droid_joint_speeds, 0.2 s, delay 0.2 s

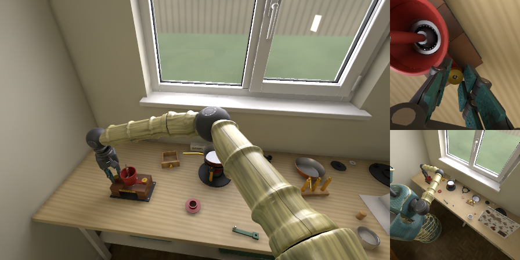R joints 91 -3 72 71 97 76 -127, 758 263 103, -1 -4 -100, -34 94 -3, 22. Torso joints 771. Base. Camera 136 -16 785, 79 -15 -59, -18 -98 0

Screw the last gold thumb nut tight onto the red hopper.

[0.02, 0.00, -0.03, 0.01, 0.03, -0.03, 1.04, 0.90, 0.000, 0.000, 0.000, 0.00]
